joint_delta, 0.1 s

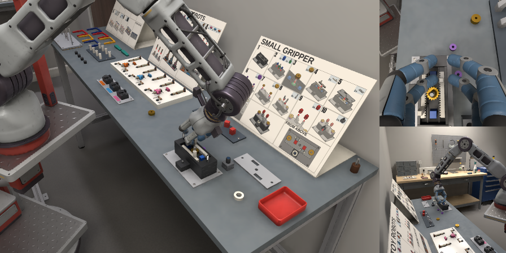R joints -13 45 94 27 71 -60, 729 217 77, -51 31 -80, 53 85 -1, 15, tips 18 -16 146, 18 16 146, -18 17 147, -18 -17 146. Torso joints 439. Camera 1029 -471 619, -34 75 -56, 91 41 0

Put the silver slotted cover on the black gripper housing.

R500497500500503501501t500500500i500501500m500499500r500501500
